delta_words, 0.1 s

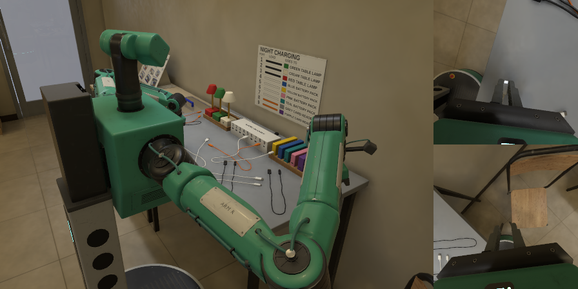R 323 506 690, 25 97 0, -2 0 -100, 25. L -221 678 1414, -18 96 20, 75 1 66, 12. Base. Camera 723, 0 45 89, 100 -1 0

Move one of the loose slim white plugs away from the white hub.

R right 0 L left 4 down 21 near 3 ccw 1 close 12 B500500500
